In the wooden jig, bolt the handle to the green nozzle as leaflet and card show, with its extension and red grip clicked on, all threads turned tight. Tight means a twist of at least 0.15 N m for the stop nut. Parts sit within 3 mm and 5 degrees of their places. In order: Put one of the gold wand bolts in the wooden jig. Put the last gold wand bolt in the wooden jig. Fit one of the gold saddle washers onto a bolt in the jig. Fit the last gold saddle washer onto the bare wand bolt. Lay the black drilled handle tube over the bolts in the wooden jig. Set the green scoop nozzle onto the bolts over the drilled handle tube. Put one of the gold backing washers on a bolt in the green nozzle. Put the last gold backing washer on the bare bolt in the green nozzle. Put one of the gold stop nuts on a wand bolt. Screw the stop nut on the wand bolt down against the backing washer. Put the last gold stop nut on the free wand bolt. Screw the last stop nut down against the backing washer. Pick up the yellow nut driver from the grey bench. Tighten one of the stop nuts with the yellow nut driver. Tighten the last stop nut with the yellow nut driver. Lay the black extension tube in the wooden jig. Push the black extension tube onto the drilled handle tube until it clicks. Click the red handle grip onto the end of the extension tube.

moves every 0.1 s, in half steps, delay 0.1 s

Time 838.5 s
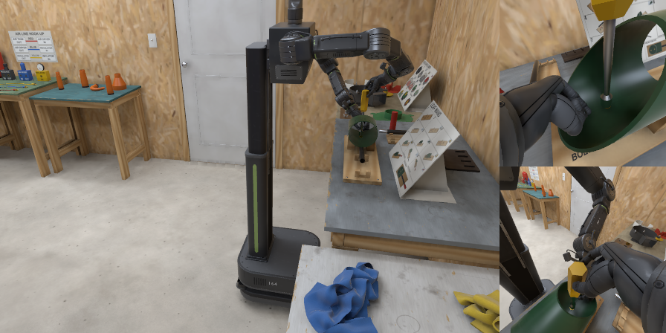C526 R628611667448585493486500599013t511523604i518558605m505538552r491536547l481536542e609546599 L630662677489586451403503526000t517463568i516467601m505464563r491466555l481468550e601592771

Li499498501
R498498496
Rt507525491
Li499499501
hold
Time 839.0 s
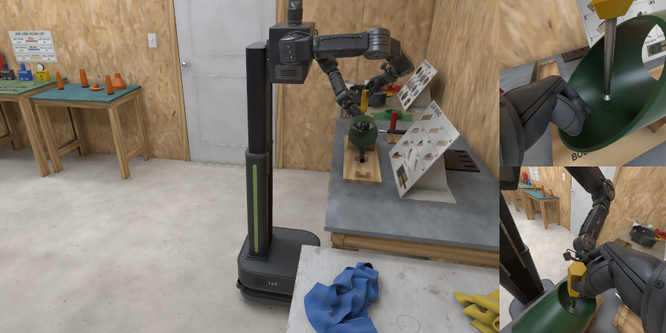C526 R628611667447585493486500599013t513522604i518558605m505538552r491536547l481536542e609546599 L630662677489586451403503526000t517463568i516467601m505464563r491466555l481468550e601592771

hold
R498498498
R500498498
Li499498501
R500498498 Li499497501
R500498496
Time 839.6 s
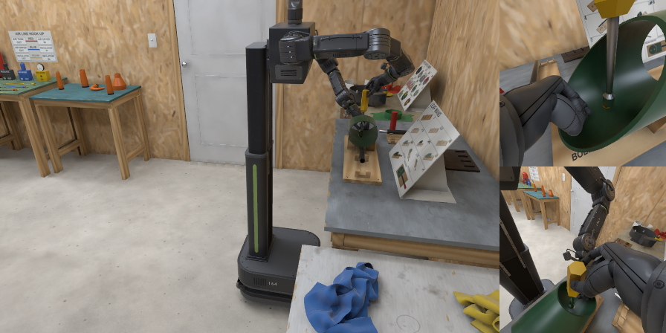C526 R629611667447585493486500599013t514522604i518558605m505538552r491536547l481536542e609546599 L630662677489586451403503526000t517463568i516467602m505464563r491466555l481468550e601592771

hold
R500498496 Li499496502
hold
Rt506526490i499474489
hold
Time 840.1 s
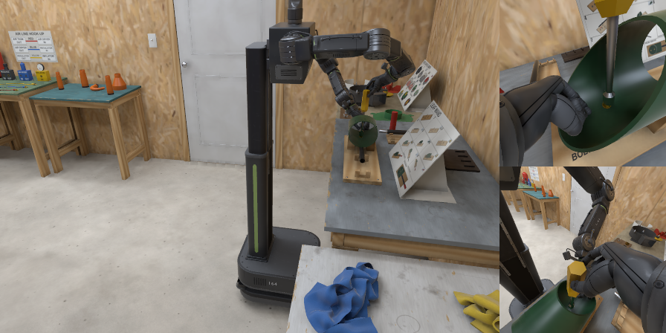C526 R629611666447585493486500599013t514522604i518558605m505538552r491536547l481536542e609547599 L630662677489586451403503526000t517463568i516467602m505464563r491466555l481468550e601592771

Li499495502
hold
hold
Li498494502
R498500500
R500500500
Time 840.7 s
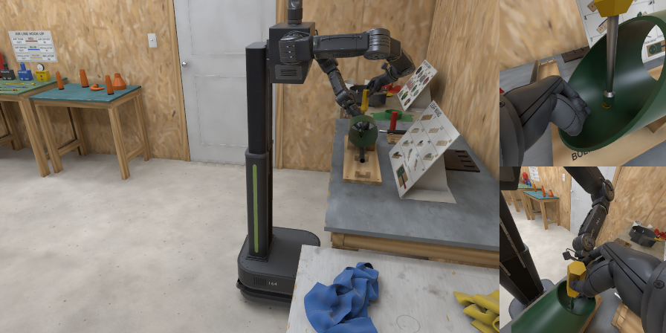C526 R629611666447585493486499599013t516522604i517558605m505538552r491536547l481536542e609547599 L630662677489586451403503526000t517463568i516466602m505464563r491466555l481468550e601592771

L498502500
R500500500
L498504498i499496502
R498500500
R498498500
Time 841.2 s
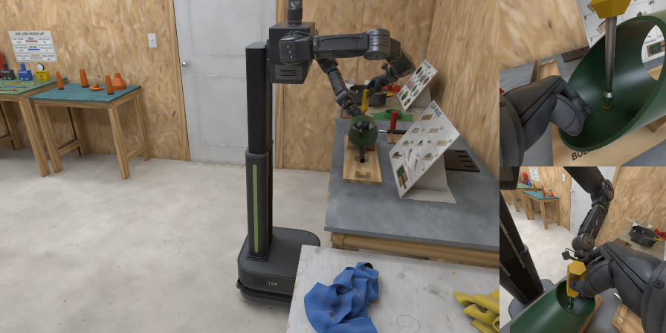C526 R629611667447585493486499599013t516522604i517557605m505538552r491536547l481536542e609547599 L630662677489586451403503526000t517463568i516466602m505464563r491466555l481468550e601592771

R498498500 Li499497502
hold
hold
Li499497501
Li499495501
Rt503526490i500475490 Li498494502
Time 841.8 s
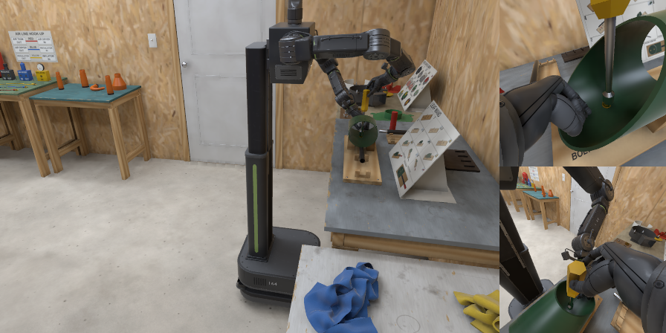C526 R629611667447585493486499599013t516522604i517557605m505538552r491536547l481536542e609547600 L630662677489586451403503526000t517463568i516467602m505464563r491466555l481468550e601592771

L498502500i498493502
R498500500 L496502500
Li498494502
R500500500 L498504498i498494503
R500498500 Li498494503
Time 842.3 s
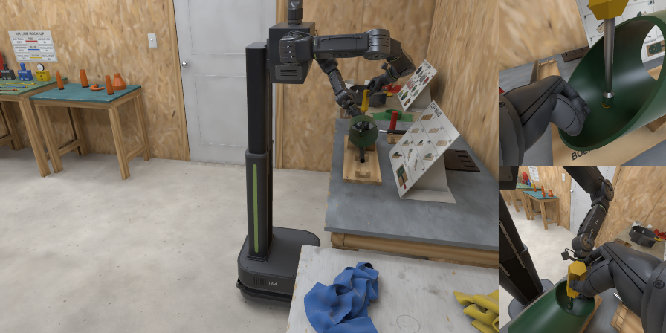C526 R630611667447585493486499599013t516522604i515558605m505538552r491536547l481536542e609547600 L630662677489586451403503526000t517463568i515465601m505464563r491466555l481468550e601592772

R500498502498500500500 Li499497502
Rt502526490 Li499497501
hold
Li499497501
hold
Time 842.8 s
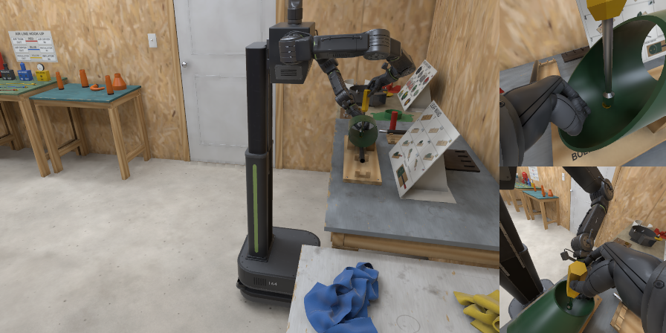C526 R630611668447585493486500599013t515522604i515558605m505538552r491536547l481536542e610547601 L630662677489586451403503526000t517463568i516466601m505464563r491466555l481468550e601592771

L496502500
Li499498502
R496498498500502500500 Li499498501
R496500498500508500500 Li500499500
R494500498500514500500 L498506498
R492500496500518500500 L498504498
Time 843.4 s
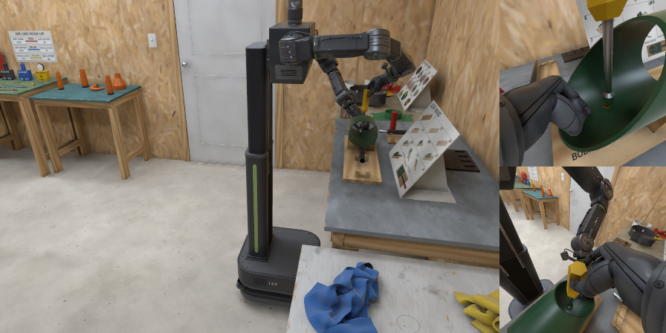C526 R630611668447585493487500599013t515522604i515558605m505538552r491536547l481536542e609547600 L630662677489586451403503526000t517463568i516466601m505464563r491466555l481468550e601592771

R490498498500520500500
R490498498500522500500
R490500498500522500500 Li499499501
R490500498500522500500
R492500496500522500500t502526490 L496504500i500500501
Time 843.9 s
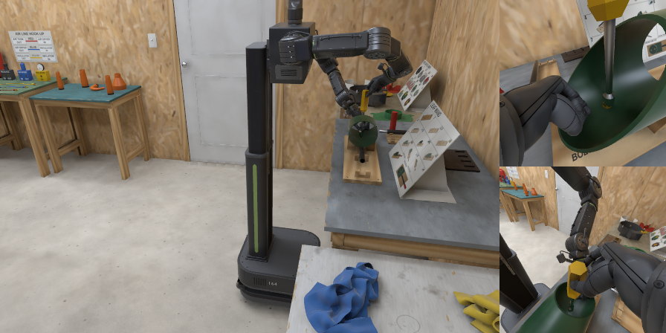C526 R628611668447585501502500600013t515522604i515558605m505538552r491536547l481536542e608545595 L630662677489586451403503526000t517463568i516467601m505464563r491466555l481468550e601592771

R494500496500522500500 Li500501500
R496500496500520500500
R496500498500516500500
R496500498500512500500
R496500498500508500500
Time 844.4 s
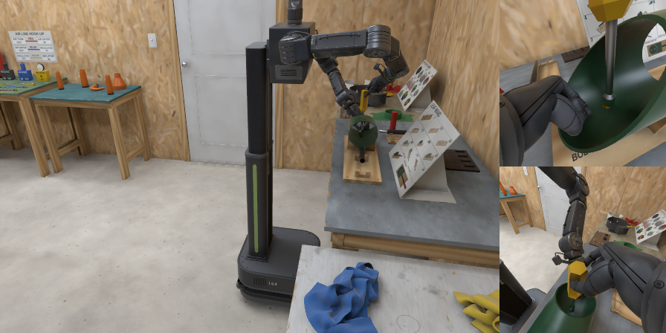C526 R628611668448585509517500598013t515522604i515558605m505538552r491536547l481536542e606543590 L630662677489586451403503526000t517463568i516468601m505464563r491466555l481468550e601592771

R496500498500508500500 Li500499500
R496500498500506500500t501526490
R498500498500506500500
Li499498501
L496504498
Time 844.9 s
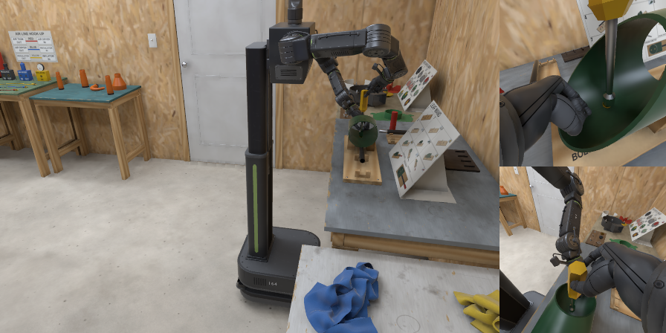C526 R628611668448585512523500597013t514522604i515558605m505538552r491536547l481536542e605542588 L630662677489586451403503526000t517463568i516468600m505464563r491466555l481468550e601592771

R496500498500502500500
Rt502525491
Li499499501
R498500500
R498498498
R498496500
hold
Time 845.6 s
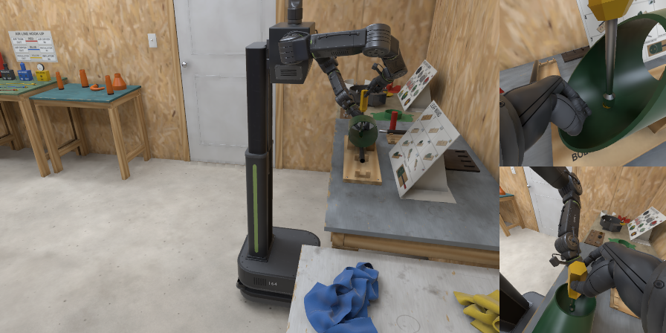C526 R628611668448584513524500597013t514522604i515558605m505538552r491536547l481536542e605542588 L630662677489586451403503526000t517463568i516469600m505464563r491466555l481468550e601592771

R498494500500498498500 Li499498501
R498492498500494498500 Li499497501
R498492498500490500500
R498494498500486500500 Li499497502
R498494500500484500500 Li499497502
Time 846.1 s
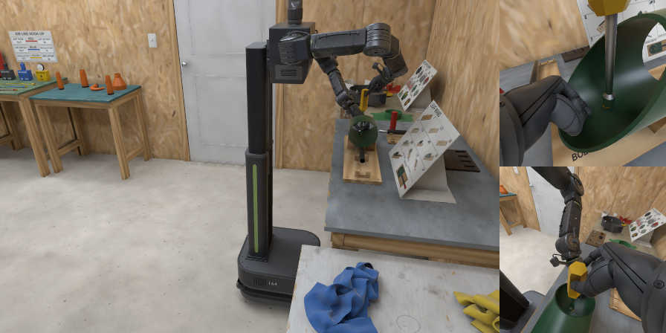C526 R628610668448585511522500598013t514522604i515558605m505538552r491536547l481536542e605542589 L630662677489586451403503526000t517463568i516469600m505464563r491466555l481468550e601592771

R500494500500484500500
R500494500502484500500
R500496498502488500500 L496504498i499496502
R498498498500492500500
Li499495502
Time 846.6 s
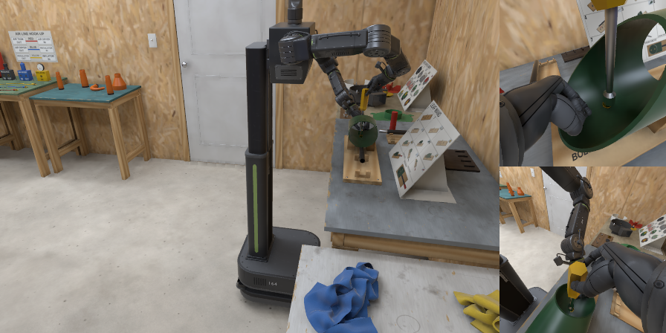C526 R628609668447585506510499599013t514522604i515558605m505538552r491536547l481536542e606543591 L630662677489586451403503526000t517463568i516469600m505464563r491466555l481468550e601592771

hold
hold
Rt502526490 Li499495502
R498498498
hold
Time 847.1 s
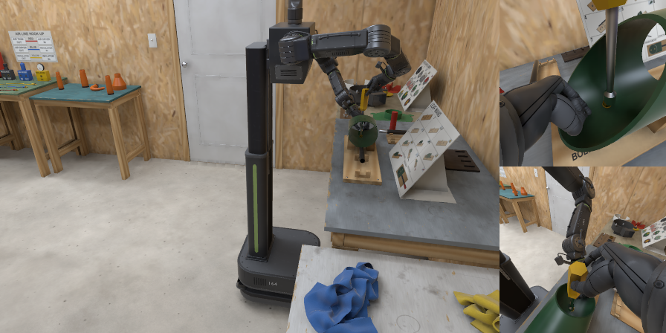C526 R628610668447585505509500600013t514522604i515558605m505538552r491536547l481536542e607543592 L630662677489586451403503526000t517463568i516468600m505464563r491466555l481468550e601592771

hold
Li499496502
Li499497502
hold
Li499498502
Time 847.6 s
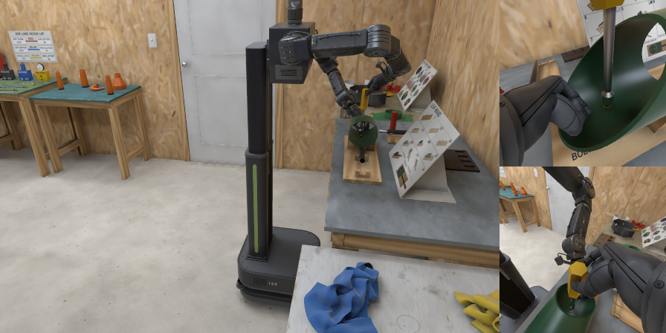C526 R628610668447585505509500600013t513522604i515558605m505538552r491536547l481536542e607543592 L630662677489586451403503526000t517463568i516468600m505464563r491466555l481468550e601592771

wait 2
Li499497501
hold
L496502498i499496502
hold
L496504498
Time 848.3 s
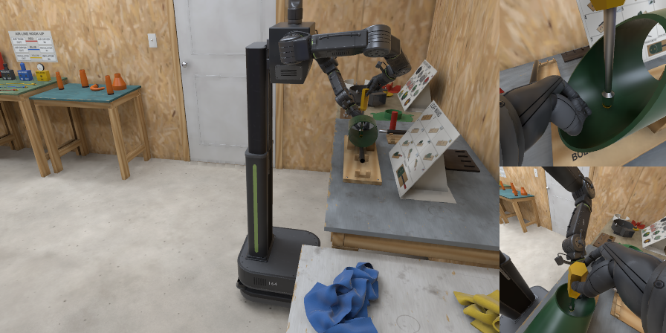C526 R628610668447585505509500600013t513522604i515558605m505538552r491536547l481536542e607543592 L630662677489586451403503526000t517463568i516468600m505464563r491466555l481468550e601592771

Li499496502
Li499495502
hold
L496504498
Li498494503
hold
R498498498
R500498496500502500500 L498504498
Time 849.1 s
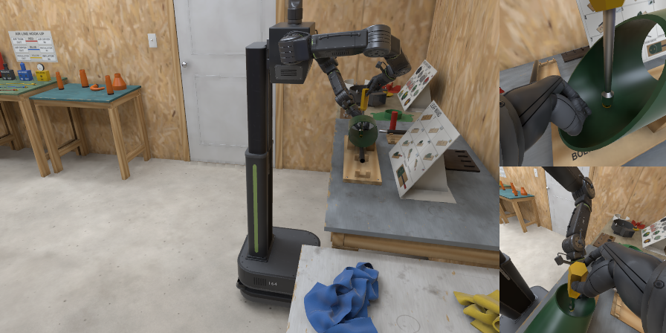C526 R628610668447585505509500600013t513522604i515558605m505538552r491536547l481536542e607543592 L630662677489586451403503526000t517463568i516468601m505464563r491466555l481468550e601592771

R500500496500504500500 L498504498
R500500496 Li498494502
R500500498500504500500 Li498493503
R500498498502504500500
R500498498502504500500
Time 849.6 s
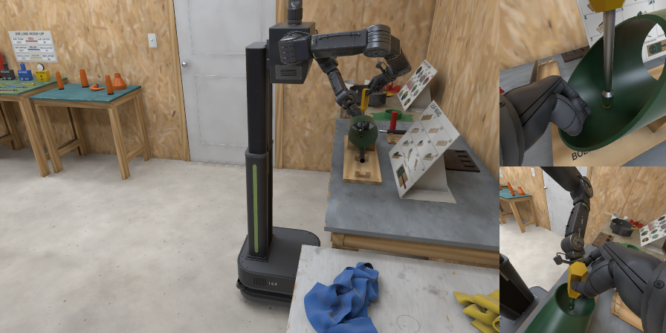C526 R629610668447585506511500599013t513522604i515558605m505538552r491536547l481536542e606543592 L630662677489586451403503526000t517463568i516468601m505464563r491466555l481468550e601592771

R500500498500504500500
R500500496t504526490
Li498493503
hold
Li498492503
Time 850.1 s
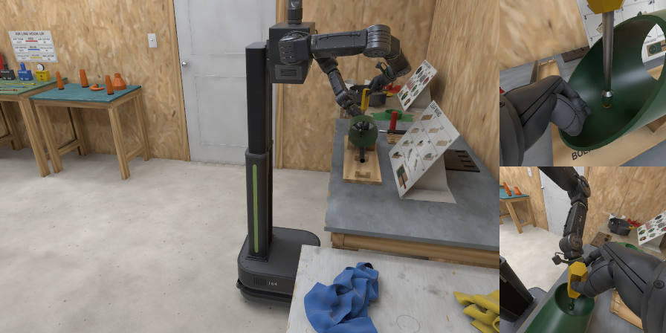C526 R629610667447585507513500599013t513522604i515558605m505538552r491536547l481536542e606543591 L630662677489586451403503526000t517463568i516467601m505464563r491466555l481468550e601592772

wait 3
R498498500
R500498500 Li498493503
hold
R500500500 Li498494503
hold
Li499495503
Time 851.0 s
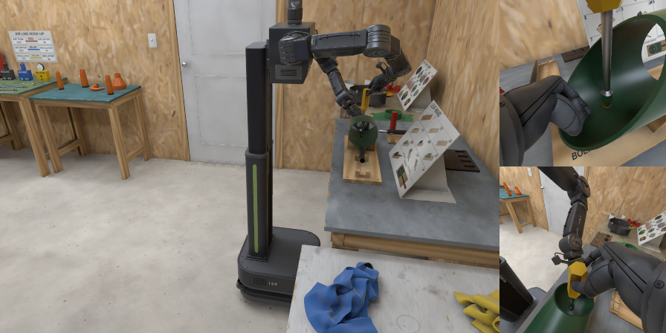C526 R629610668447585507513500599013t513522604i515558605m505538552r491536547l481536542e606543591 L630662677489586451403503526000t517463568i516467601m505464563r491466555l481468550e601592771

R498502498
hold
R498502498
hold
Li498493502
Li498493503
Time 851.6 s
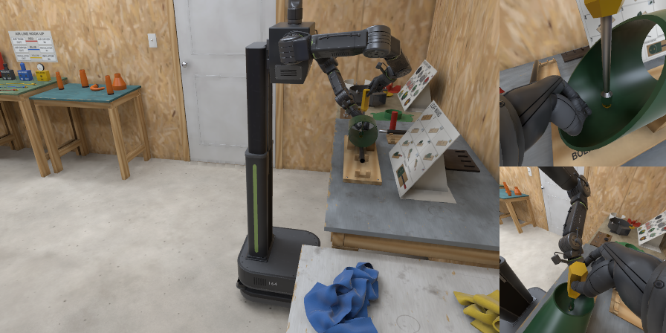C526 R629610668447585507513500599013t513522604i515558605m505538552r491536547l481536542e606544592 L630662677489586451403503526000t517463568i516468601m505464563r491466555l481468550e601592772

Li498492503
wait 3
R498500498 Li498493503
R498502498
Li498494503
R498502498
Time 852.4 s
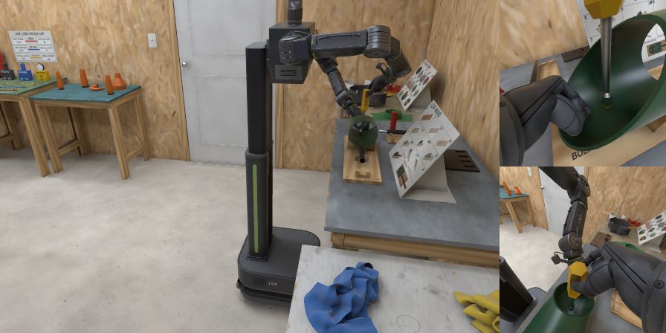C526 R629611668447585507513500599013t513522604i515558605m505538552r491536547l481536542e606544592 L630662677489586451403503526000t517463568i516467601m505464563r491466555l481468550e601592771

R498502498
R498502498 Li499494502
R498502498
R498502498
hold
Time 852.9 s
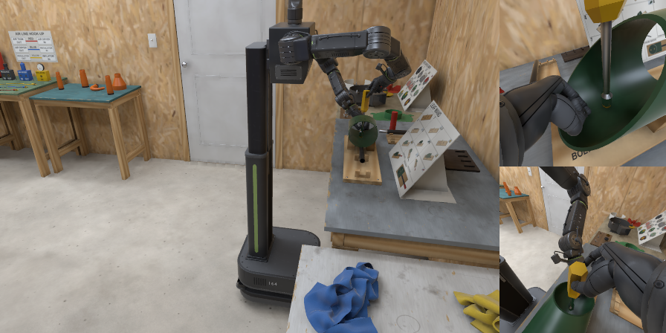C526 R629612668447585507513500599013t513522604i515558605m505538552r491536547l481536542e607544592 L630662677489586451403503526000t517463568i516467600m505464563r491466555l481468550e601592771

R498502498 Li498494503
hold
R498502498 Li499495503
L498504498
R498502498 Li499497502
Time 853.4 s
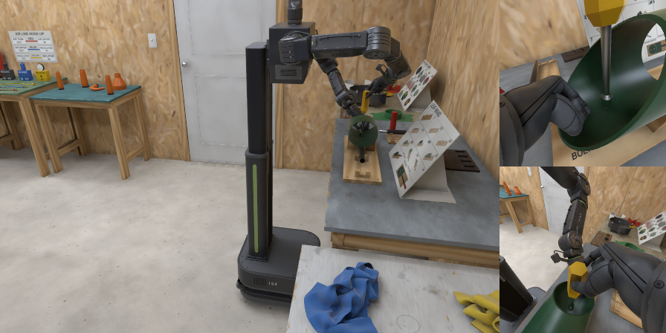C526 R629612668447585507513500599013t513522604i515558605m505538552r491536547l481536542e607545592 L630662677489586451403503526000t517463568i516467601m505464563r491466555l481468550e601592771

R496502498 Li499498502
R496502498 Li499498501
hold
hold
R498500498500502500500t506534485i504468485 L496502498i499496502
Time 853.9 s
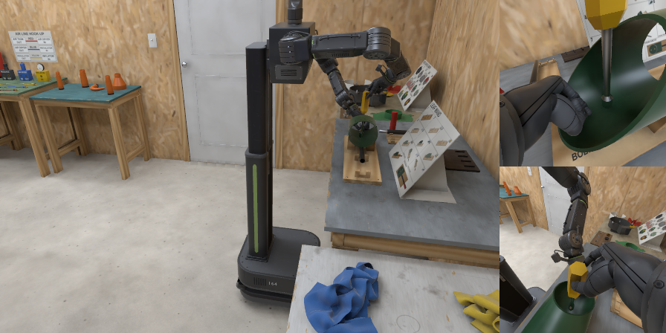C526 R629613668447585507513500599013t513522604i515558605m505538552r491536547l481536542e607545592 L630662677489586451403503526000t517463568i516468600m505464563r491466555l481468550e601592771

R496500498500510500500t506539479i505463479
R496498498500518500500t506541478i506462479 L496504498i499497502
R496500496500524498500
R496500494500526498500
R494500494502526500500i508461478
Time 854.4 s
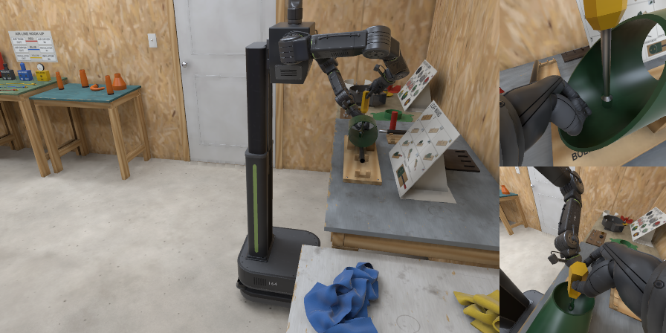C526 R629613668448585512523500597013t512523604i513558605m505538552r491536547l481536542e606544589 L630662677489586451403503526000t517463568i516468601m505464563r491466555l481468550e601592771

R494500496502526500500 L496504498
R494500496500526500500 Li499496502
R494500496500524500500
R494502496500520500500
R496500498500514500500 Li499495502
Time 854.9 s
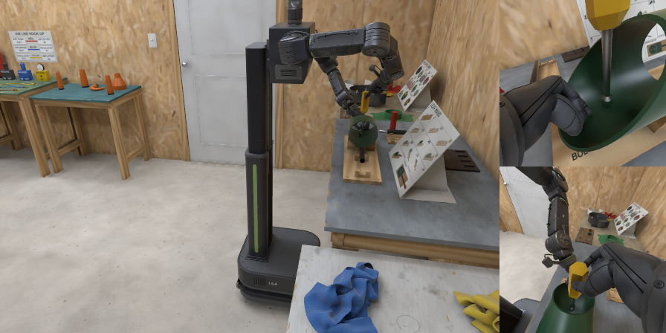C526 R628613667452585522541500591013t512523604i512558605m505538552r491536547l481536542e603541585 L630662677489586451403503526000t517463568i516468601m505464563r491466555l481468550e601592771

R498500498500510500500
R498498498500498500500 L498504498
hold
R498500500
hold
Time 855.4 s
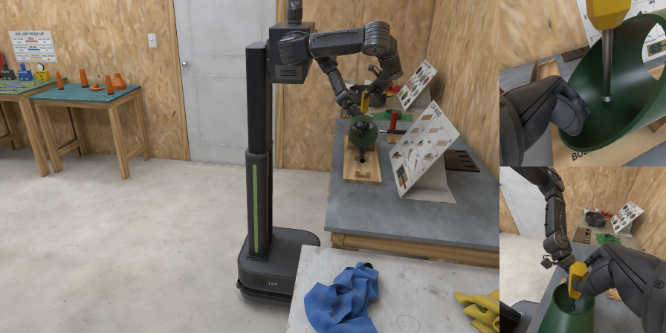C526 R628613667452585523543500590013t512523604i512558605m505538552r491536547l481536542e603540584 L630662677489586451403503526000t517463568i516468600m505464563r491466555l481468550e601592771

hold
R498500498500502500500
R496500498500510500500
R496500496500516500500 Li499496502
R494500496500522500500
R494500498500522500500
